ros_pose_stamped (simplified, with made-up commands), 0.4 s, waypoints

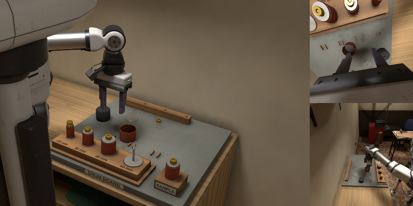R 655 51 930, 0 0 -100, 1 100 0, 60. Base. Camera -163 -486 1455, 80 38 -46, 46 -89 7
pose: {position: {x: 0.6549, y: 0.0513, z: 0.9298}, orientation: {x: -0.007, y: -1.000, z: -0.001, w: 0.001}}
gripper: {position: 0.0599}
base: {forward: 0.0000, left: 0.0000, turn_left: 0.000}

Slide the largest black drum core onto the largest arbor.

pose: {position: {x: 0.7189, y: 0.1297, z: 0.9068}, orientation: {x: -0.007, y: -1.000, z: -0.002, w: -0.001}}
base: {forward: -0.0002, left: -0.0001, turn_left: 0.000}
